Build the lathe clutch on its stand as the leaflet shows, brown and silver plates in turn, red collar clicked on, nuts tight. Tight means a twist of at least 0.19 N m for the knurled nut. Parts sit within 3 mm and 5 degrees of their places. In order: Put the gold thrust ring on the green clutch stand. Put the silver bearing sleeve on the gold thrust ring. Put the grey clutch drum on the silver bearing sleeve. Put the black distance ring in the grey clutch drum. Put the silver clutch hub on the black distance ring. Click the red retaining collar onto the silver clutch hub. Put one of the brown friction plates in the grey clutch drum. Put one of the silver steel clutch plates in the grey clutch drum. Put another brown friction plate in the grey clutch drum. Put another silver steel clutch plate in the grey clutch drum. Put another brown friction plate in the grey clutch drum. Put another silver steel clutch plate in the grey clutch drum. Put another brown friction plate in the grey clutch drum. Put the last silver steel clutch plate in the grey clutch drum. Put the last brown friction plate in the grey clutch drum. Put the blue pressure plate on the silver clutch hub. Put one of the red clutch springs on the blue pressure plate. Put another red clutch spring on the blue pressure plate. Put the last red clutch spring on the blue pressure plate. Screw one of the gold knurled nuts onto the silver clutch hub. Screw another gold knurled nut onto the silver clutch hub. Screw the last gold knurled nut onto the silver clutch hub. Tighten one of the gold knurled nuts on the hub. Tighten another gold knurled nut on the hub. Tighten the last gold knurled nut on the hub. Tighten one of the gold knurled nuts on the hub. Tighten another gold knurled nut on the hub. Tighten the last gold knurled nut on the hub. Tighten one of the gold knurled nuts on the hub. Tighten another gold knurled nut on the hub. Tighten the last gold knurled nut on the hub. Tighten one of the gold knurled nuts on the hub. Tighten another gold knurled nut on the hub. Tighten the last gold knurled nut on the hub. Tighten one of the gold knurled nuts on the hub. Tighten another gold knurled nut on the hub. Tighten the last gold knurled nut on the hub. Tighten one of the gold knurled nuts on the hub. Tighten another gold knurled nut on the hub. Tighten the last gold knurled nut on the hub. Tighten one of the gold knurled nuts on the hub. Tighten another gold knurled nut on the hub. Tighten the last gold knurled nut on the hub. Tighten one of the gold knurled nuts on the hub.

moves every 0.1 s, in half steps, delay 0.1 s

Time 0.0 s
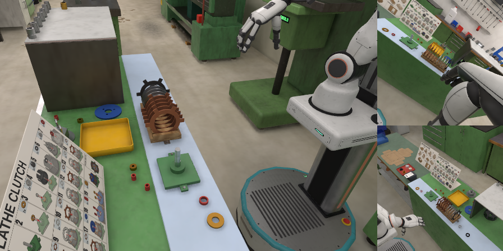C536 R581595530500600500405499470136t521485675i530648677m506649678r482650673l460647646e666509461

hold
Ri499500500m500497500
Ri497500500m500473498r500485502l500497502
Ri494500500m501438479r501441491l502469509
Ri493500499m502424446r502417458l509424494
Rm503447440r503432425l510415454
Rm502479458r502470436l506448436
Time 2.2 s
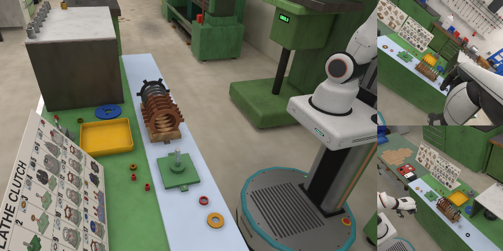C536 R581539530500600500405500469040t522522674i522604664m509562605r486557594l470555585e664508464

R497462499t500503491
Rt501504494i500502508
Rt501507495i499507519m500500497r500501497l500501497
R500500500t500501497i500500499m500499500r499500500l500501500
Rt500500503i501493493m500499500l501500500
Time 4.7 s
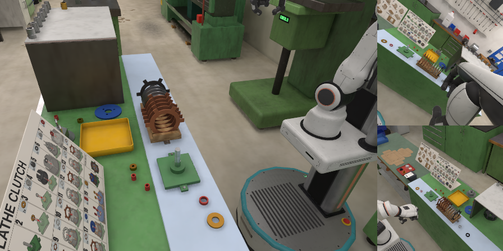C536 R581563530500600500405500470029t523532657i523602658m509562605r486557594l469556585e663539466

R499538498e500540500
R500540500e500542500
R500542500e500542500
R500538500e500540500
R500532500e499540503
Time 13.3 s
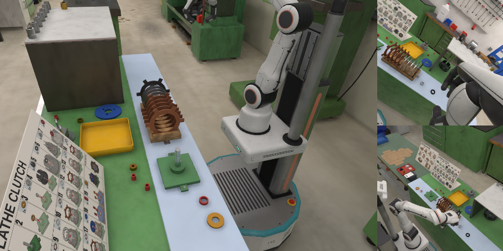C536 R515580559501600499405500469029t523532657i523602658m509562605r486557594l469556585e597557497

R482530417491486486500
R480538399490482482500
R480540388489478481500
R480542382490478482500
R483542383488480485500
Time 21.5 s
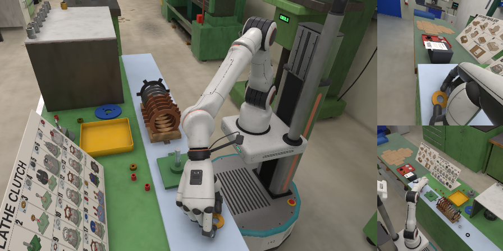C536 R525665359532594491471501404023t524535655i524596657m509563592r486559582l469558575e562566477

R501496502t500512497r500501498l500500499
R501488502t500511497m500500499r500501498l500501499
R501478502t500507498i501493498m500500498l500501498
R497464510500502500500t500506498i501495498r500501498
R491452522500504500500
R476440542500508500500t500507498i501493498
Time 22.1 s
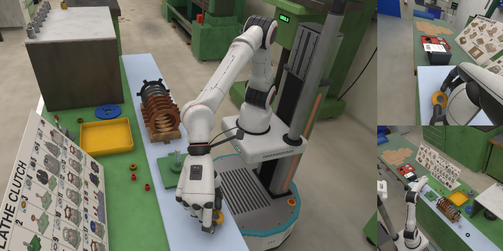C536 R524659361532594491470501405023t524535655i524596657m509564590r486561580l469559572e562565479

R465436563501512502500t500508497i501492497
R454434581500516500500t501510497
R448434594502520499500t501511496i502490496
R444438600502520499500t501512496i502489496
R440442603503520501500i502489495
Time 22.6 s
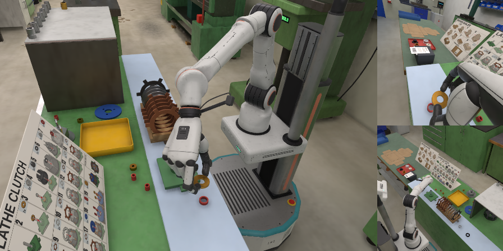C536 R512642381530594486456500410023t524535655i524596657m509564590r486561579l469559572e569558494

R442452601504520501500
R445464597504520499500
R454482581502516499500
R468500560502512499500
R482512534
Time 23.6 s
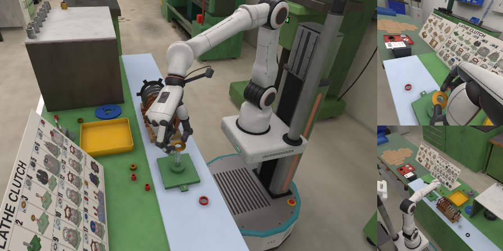C536 R496636408527594481439501421023t524535655i524596657m509564590r486561579l469559572e577555507

R500504500
R500508500
R500510500
R501508502
R503506501
R501504502
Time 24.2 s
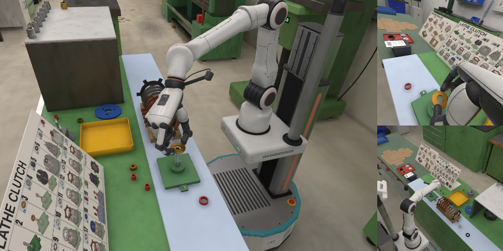C536 R496638407527594481439501421023t524535655i524596657m509564590r486561579l469559572e577555506

hold
R499500503
R500498500
R504498499
R504500501
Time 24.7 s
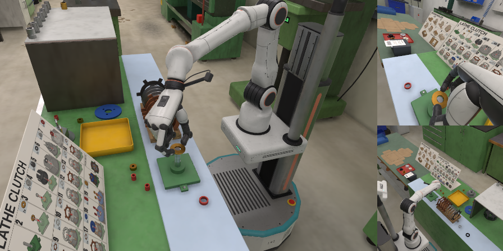C536 R495639407527594481439501421023t524535655i524596656m509564590r486561579l469559572e576555506

R504500505
R502500506
R498498505
R496500501
R497500499
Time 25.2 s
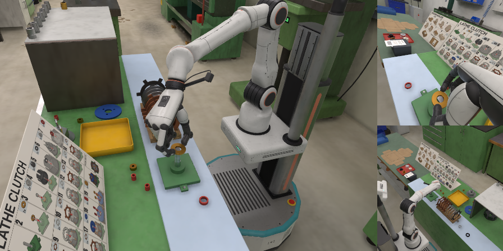C536 R496639408527594481439501421023t524535655i524596656m509564590r486561579l469559572e577555507

R500502500
R503506501
R503520501
R503532501
R503538501
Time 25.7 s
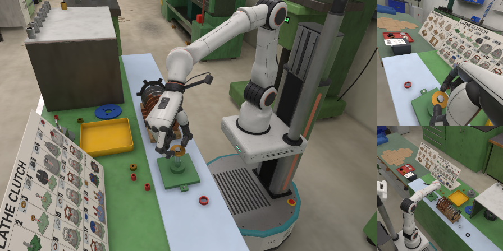C536 R496642407527594481439501421023t524535656i524596656m509564590r486561579l469559572e576555506

R501542502
R501542502
R501542502
R501532502
R501522502
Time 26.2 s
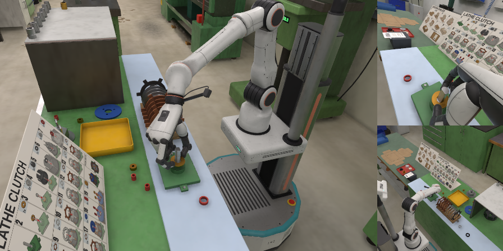C536 R496654407527594481439501421023t523535656i524595656m509564590r486561579l469559572e573556504

R501510502
hold
hold
Rt500506498i501495498
Rt499500500i500499500
Rt500499500i500501500
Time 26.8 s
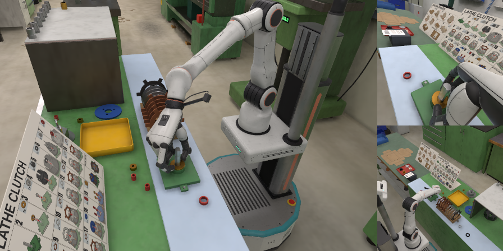C536 R495657407527594481439501421023t524535655i524596656m509564590r486561579l469559572e572556503

Rt500498500i500502500
Rt500497500i500503500
Rt499497500i499505500m500499505r500498503l501498503
Rt500498500m500498509r500499505l500499505
Rt500499499m500498510r500496507l501497508
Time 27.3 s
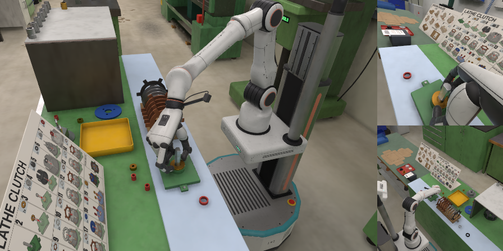C536 R495657407527594481439501421028t523532655i524600656m509563593r486560581l469558574e572556503

Rt500500499m500500509r500498508
Rm500500506r500500505l500500504
Rm500501504r500501505l501500502
Rm500500502r500500503l501500502
Rr500500503l501499503
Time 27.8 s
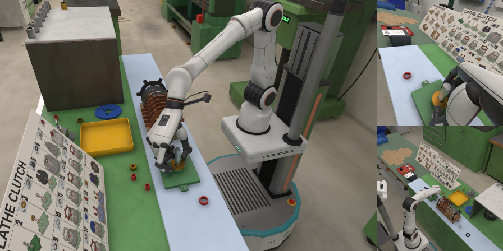C536 R495657407527594481439501421029t523532655i523601656m509562604r486558591l469556582e572556503

Rr500499502
hold
R503494501
R503486501
R501468502
R499446503
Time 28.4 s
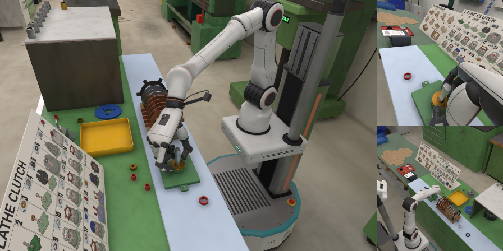C536 R496656407527594481439501421029t523532655i523601656m509562605r486557594l470556584e572556503

R498428513500504500500t501507500i501495500
R495420534499508498500
R489422561501512497500i501495500
R486430587502518495500t500502499i500498499
R483436610502524495500t501507497i501493497m500500497r500501497l500500497
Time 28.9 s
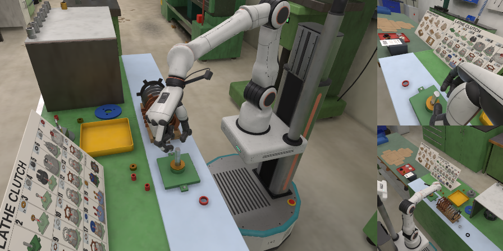C536 R494637414526594479434501425020t524538655i524596656m509562605r486557594l470556584e580555510

R482442620502526495500t500498500i500499500m500500501r499500500l501500500
R484450624503526497500t500503499i501494499m500500498r500500498l500500499
R484458624505526496500t499497502i499503502m500500502r500500502l500500502
R485464628505526496500
R485472628504526499500
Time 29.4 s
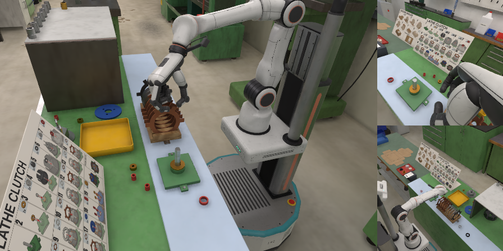C536 R490622446523593473417504444014t524541653i525591655m509561604r486557592l470556583e597555517

R486480630504526501500t500499500i500501500
R486486630504526501500
R486494630504526501500
R484498630504526501500
R484506632504528501500
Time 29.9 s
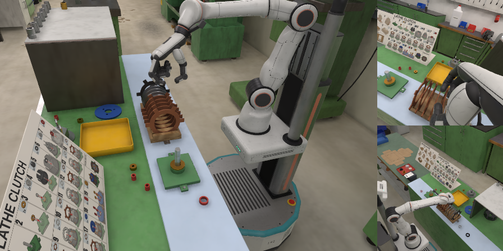C536 R485617480514594468406503467018t524538654i524595656m509561605r486557594l470556585e609557512

R484514630505530502500
R481526627505530502500
R478540620504532501500
R472560607504534501500
R464580593504534501500
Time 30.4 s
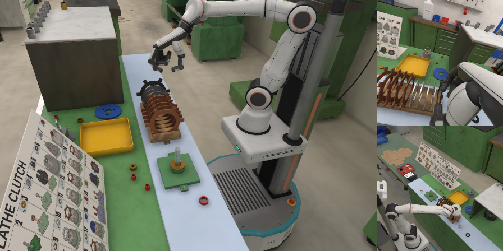C536 R480622515503594466400501495018t524538654i524595656m509561605r486557594l470556585e606557505

R458594574504534501500
R454604552503534501500
R457604534503532501500
R465596523503526501500
R481572511505516502500
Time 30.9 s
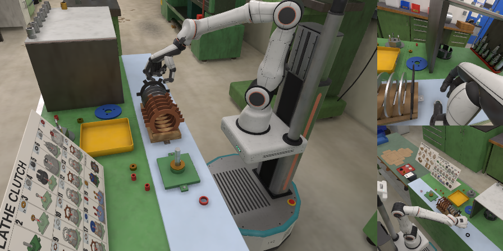C536 R468647533493594466403502525018t524539654i524595656m509561605r486557594l470556585e593555510

R493548505
R499522503503504501500
R501510502
hold
hold
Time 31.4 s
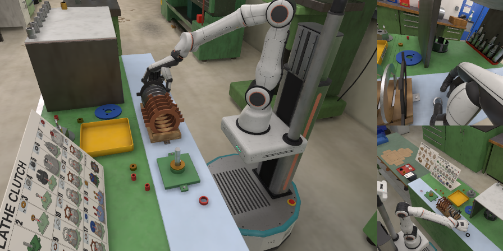C536 R464658535491594468406502533018t524539654i524595656m509561605r486557594l470556585e588555512

hold
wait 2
R501500497
hold
R501500497
hold
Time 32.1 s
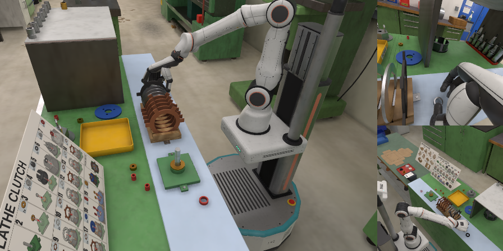C536 R464658535491594469406501533018t524539654i524595656m509561605r486557594l470556585e589555512

R500500500
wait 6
R500502500
R501504502
R501508502
R501508502
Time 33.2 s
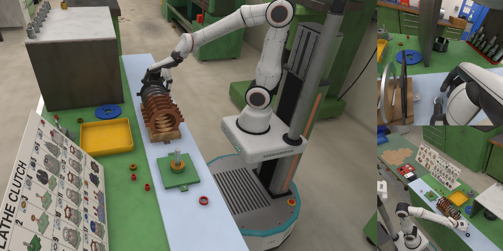C536 R464659535491594468406502533018t524539654i524595656m509561605r486557594l470556585e588555512

R502510499
R502508499
R500508500
R500508500
R500510500
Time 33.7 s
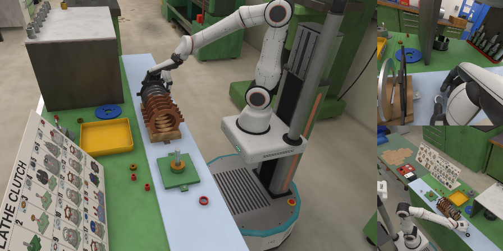C536 R464662535491594468406502533018t524539654i524595656m509561605r486557594l470556585e587555513

R500510500
R500508500
R502508499
R502510499
R500510500
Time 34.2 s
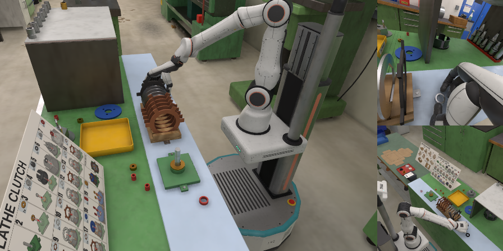C536 R464665535491594468406502533018t524539654i524595656m509561605r486557594l470556585e586555513

R500508500
R502498499
R502498499
hold
hold
hold
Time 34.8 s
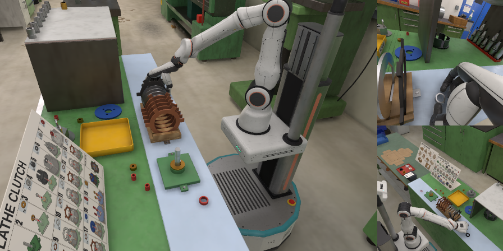C536 R464665535490594468406501533018t524539654i524595656m509561605r486557594l470556585e585555513

hold
Rt500504501i500497501
Rt500505500i500496500
Ri500495500
Rt500503500i500495500
Rt500497500i500500501
R502502499t500500499i500498499m500500499r500500499l501500499
R502506499t501503498i501496498m500500496r500500496l501500496
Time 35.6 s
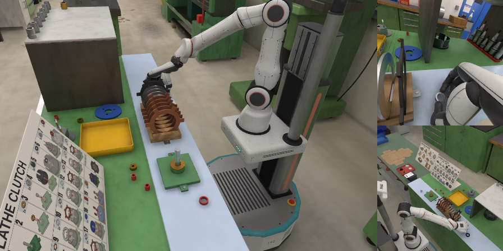C536 R464665535490594468406501533012t524542655i525591657m509561605r486557594l470556585e585555513

Rt501505498i501495498m500500495
R500504500m500500495r500500496l501501496
R500506500t500506499i500494499m500500495r500500496l501501496
Rm500500496r500500496
Ri501495499m500500496r500501496l500501497
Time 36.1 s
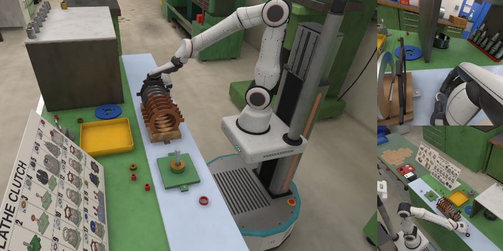C536 R464666535490594469406501533011t525543653i525589655m509561598r486557588l470557579e585555514

Rm500500496r500501496l500501497
Rm500500496r499501496l500501497
Rm500500496r499501496l500501497
hold
Rm500502498r500502498l500501498
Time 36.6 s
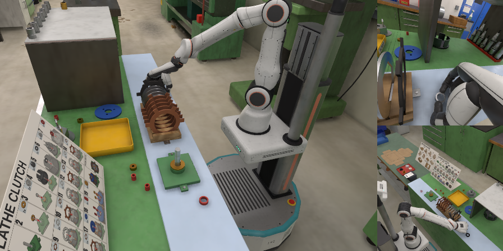C536 R464666535490594469406501533011t525543654i525588655m509562592r486558582l470558574e585555514

R500500500
hold
R501498497m500501499r499502499
R501490497
R502476499501498502500t500505498i500496498
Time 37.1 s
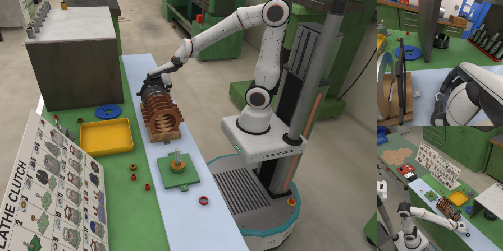C536 R464665535491594468406502533012t524543654i525589656m509564590r486560580l469559572e585555513

R504452499501496502500t500502499i500498499
R506432494501492502500m500499502r500499501l501499501
R509412489501486504500m500499503r500499502l501499502
R514398480499482504500t501503499
R519386468499476504500t501504499i501496499m500500499r500501500l500501500
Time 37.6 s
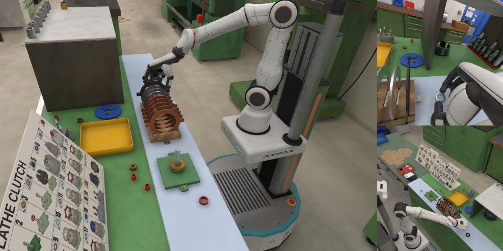C536 R466651533490595469404499527012t524542654i525589656m509563591r486560581l469559573e593555510

R522388454499472504500t501505499r500501498
R525404436499470504500i501495498m500501498l500501499
R525424419499468503500t500506498
R525448402496468501500
R525468388496466499500t501507498i501493498l501500499
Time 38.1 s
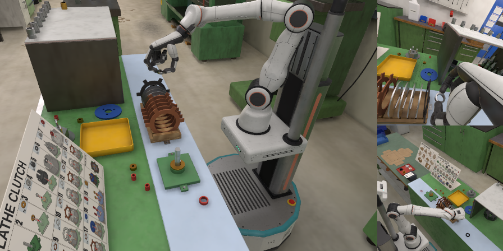C536 R472624518493595468400494502012t524543655i525589656m509564590r486561580l469560573e605557506

R523486378495464498500
R522496374495466498500
R521500376495468498500
R522500374495468498500
R523502376495470498500
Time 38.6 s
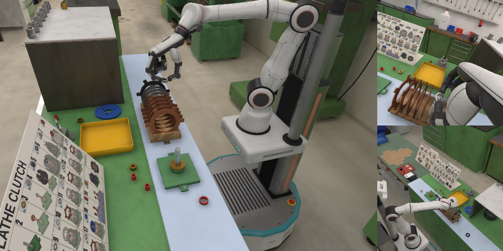C536 R479620486505594467404495471012t525543655i525588657m509564589r486561580l469560572e608557511

R524502373497470497500
R524504373497470497500
R523508376497470499500
R523514376499472498500
R525518377499472498500
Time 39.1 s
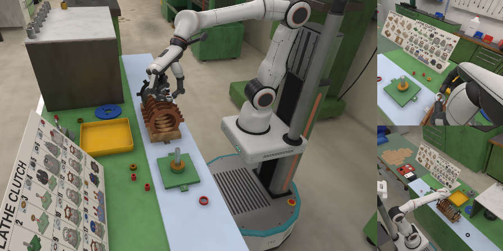C536 R486622452517594471416498445012t525543655i525588657m509564589r486561580l469560572e600556516

R526522374499472498500
R524526380497474499500
R522530387497476499500
R521534402498480501500
R517534426498484501500
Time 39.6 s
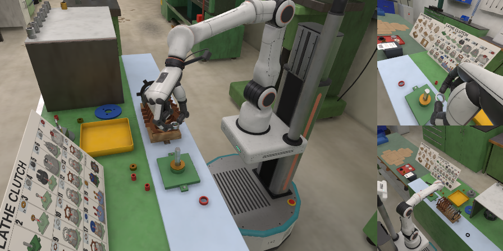C536 R493628419525594479433502426012t525543655i525588657m509564589r486561580l469560572e583555512

R511532454498490501500
R505524477
R502514495
R501508502
Rt500505498i500496498m500500499r500501499
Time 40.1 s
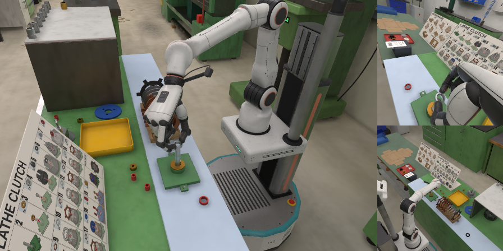C536 R495636408527595482440502420012t525543655i525588657m509564589r486561580l469560572e577555507

Rt500503499i500497499m500500501r500500501l500499501
Rm500499502r500499502l501499502
Rm500499503l501499503
Rm500499503r500499502
R501496504
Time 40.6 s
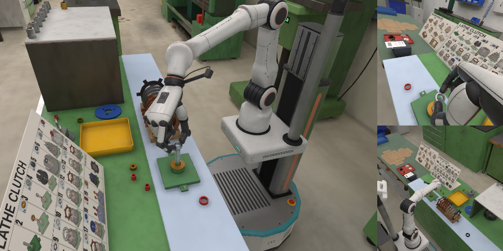C536 R495636408527595481439501420012t524543655i525589657m509563591r486560581l469558574e577555507

hold
hold
R501500502
R503504501
R502510499
